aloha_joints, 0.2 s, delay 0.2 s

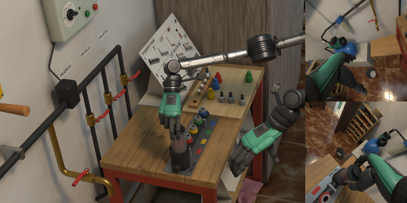R joints 75 12 -50 35 85 -77 -71, 641 -81 924, 3 1 -100, 13 99 1, 61, tips 15 9 124, 24 85 126, 6 85 125, -10 41 65, -21 39 59. L joints 55 86 -36 132 68 -81 54, 428 305 1075, -1 0 -100, -99 -17 0, 96, tips 15 12 123, 21 -106 124, 4 -106 125, -13 -107 122, -28 -104 102. Torso joints 282. Base. Camera 594 1346 1970, 7 -84 -54, -99 -1 -11
[0.955, 1.496, -0.621, 2.308, 1.179, -1.414, 0.951, 1.00, 0.015, 0.012, 0.123, 0.021, -0.106, 0.124, 0.004, -0.106, 0.125, -0.013, -0.107, 0.122, -0.028, -0.104, 0.102, 1.311, 0.201, -0.879, 0.616, 1.483, -1.345, -1.233, 0.64, 0.015, 0.009, 0.124, 0.024, 0.085, 0.126, 0.006, 0.085, 0.125, -0.010, 0.041, 0.065, -0.021, 0.039, 0.059, 0.282, 0.000, 0.000, 0.000]

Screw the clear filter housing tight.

[0.955, 1.496, -0.621, 2.309, 1.179, -1.415, 0.952, 1.00, 0.015, 0.012, 0.123, 0.021, -0.106, 0.124, 0.004, -0.106, 0.125, -0.013, -0.107, 0.122, -0.028, -0.104, 0.102, 1.302, 0.214, -0.880, 0.644, 1.476, -1.338, -1.207, 0.53, 0.015, 0.017, 0.124, 0.024, 0.079, 0.125, 0.006, 0.077, 0.125, -0.010, 0.041, 0.065, -0.022, 0.040, 0.059, 0.282, 0.000, 0.000, 0.000]
